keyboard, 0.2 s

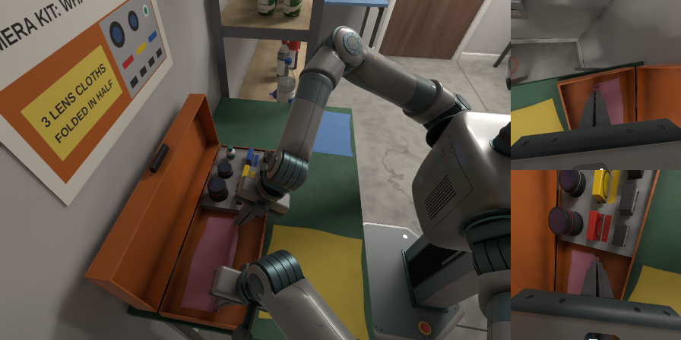R -55 660 374, -44 90 5, 88 45 -15, 3. L -90 660 167, -44 89 10, -88 -45 14, 2. Base. Camera 1503, -1 76 65, 100 2 0

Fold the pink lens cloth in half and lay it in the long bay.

R> d5 f6 s1 L> d5 f6 s1 j1
